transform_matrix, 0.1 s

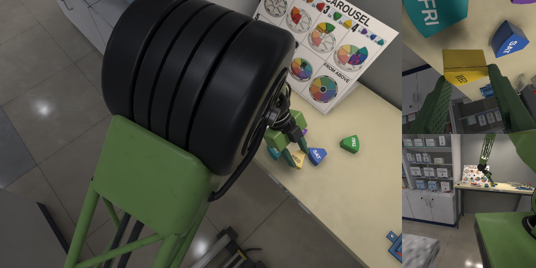R 843 -138 864, -11 -64 -76, 96 -27 9, 47. Base. Camera 469 -68 1596, 36 26 -90, 53 -84 -3
matrix: 0.257 0.960 -0.111 0.843 0.717 -0.266 -0.644 -0.138 -0.648 0.086 -0.757 0.864; gripper: 0.047
base: 0.000 0.000 0.000

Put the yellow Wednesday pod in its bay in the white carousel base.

matrix: 0.527 0.822 -0.217 0.861 0.608 -0.543 -0.579 -0.106 -0.594 0.174 -0.786 0.876; gripper: 0.041
